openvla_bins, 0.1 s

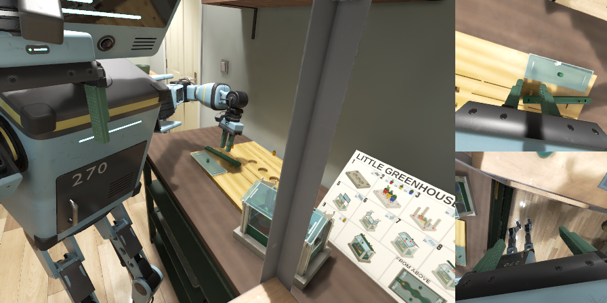R -198 -3 279, -7 89 44, -50 35 -79, 110. L -9 -20 1068, -23 91 34, -55 -40 73, 34. Base. Camera 600, 7 -89 -44

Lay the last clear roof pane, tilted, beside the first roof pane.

128 128 128 128 128 128 255 114 128 142 125 128 131 78 128 128 128
